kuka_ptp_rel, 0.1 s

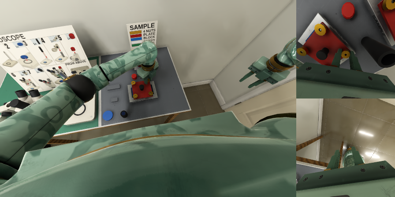R joints -21 59 36 108 109 -126 103, 301 -553 138, 1 0 -100, -87 -49 -1, 37. L joints 64 -7 -75 64 89 -110 -43, 461 -77 59, -1 0 -100, 57 -82 -1, 25. Torso joints 344. Base. Camera 122 -12 575, 39 -8 -92, -19 -98 0

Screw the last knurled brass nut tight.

R: PTP_REL {A1 0.07, A2 0.02, A3 -0.07, A4 -0.08, A5 -0.02, A6 0.03, A7 -0.05}
L: PTP_REL {A1 0.10, A2 -0.42, A3 0.00, A4 -0.70, A5 -0.13, A6 0.11, A7 -12.35}
L: GRIP(0.3)
